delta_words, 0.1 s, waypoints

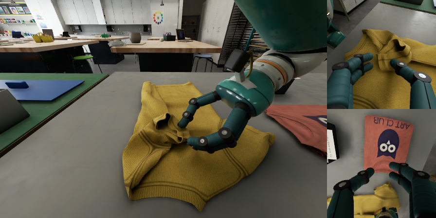R 380 50 225, 2 100 -9, 16 -9 -98, 30, tips 0 -24 146, 12 24 147, -12 23 146. L 54 159 151, -76 61 -23, -29 0 96, 34, tips 0 26 145, 12 -25 146, -12 -25 146. Base. Head 0 35. Camera 198, 0 57 82, 100 0 0

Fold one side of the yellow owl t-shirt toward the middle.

R away 1 open 1t500500500i500500500 L right 10 up 20 tipaway 1 tipright 5 close 1t500500500i500500500m500500500 B500500500 E503501
